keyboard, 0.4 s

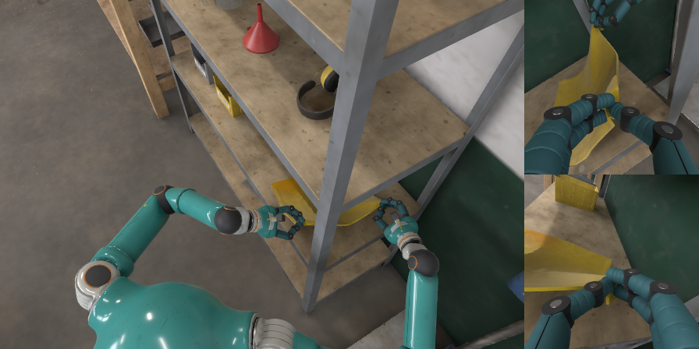R 319 1047 549, -17 38 91, 86 -39 33, 0, tips 0 -5 143, 12 2 144, -12 8 146. L 61 1048 498, 81 54 22, 1 36 -93, 0, tips 0 5 143, 12 -5 144, -12 -10 146. Camera 1737, -4 84 54, 100 4 0

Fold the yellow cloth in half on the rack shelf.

R> a7 f9 w26 k2 q1 L> a7 f9 w22 k2 q2 j1
